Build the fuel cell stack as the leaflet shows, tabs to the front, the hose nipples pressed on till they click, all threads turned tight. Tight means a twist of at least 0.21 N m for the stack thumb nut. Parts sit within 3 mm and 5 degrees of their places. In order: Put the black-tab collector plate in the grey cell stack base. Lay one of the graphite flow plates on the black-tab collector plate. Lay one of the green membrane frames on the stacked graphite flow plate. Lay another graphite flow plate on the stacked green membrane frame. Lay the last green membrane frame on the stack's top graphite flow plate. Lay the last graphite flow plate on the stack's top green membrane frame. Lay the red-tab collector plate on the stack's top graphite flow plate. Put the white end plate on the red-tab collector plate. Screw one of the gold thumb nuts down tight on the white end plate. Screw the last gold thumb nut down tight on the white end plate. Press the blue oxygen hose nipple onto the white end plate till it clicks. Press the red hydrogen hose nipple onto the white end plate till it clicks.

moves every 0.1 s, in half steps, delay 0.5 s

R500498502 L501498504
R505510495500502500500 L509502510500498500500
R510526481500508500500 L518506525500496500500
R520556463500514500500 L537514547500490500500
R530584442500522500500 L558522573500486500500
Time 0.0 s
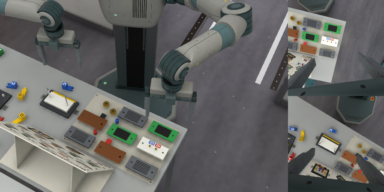C555 R430798496500600500599500488128e355743534 L530782427500600500599500488128e586728490

R534592435500524500500 L575530594500482500500e612508548
R532584441498522500500 L583534604500480502500e620510557
R523558458498516500500 L585536610500480502500e617512564
R512532479 L585536612502478502500
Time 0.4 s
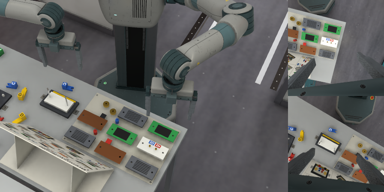C555 R430800494500600500599500486128e355744533 L531782429500600500599500490128e587728491

L584536614502478500500
L583536612502478500500
L583536612502478500500
L585538610502480500500
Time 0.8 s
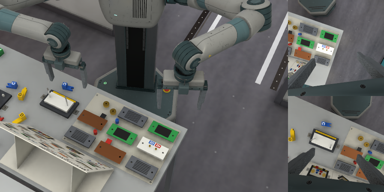C555 R435814484500600501597500475128e360750525 L542787442500600499600500499128e603728498

L585538610502480500500e593540583
L585536610502480500500
L574532598502480500500
L557524579502484500500
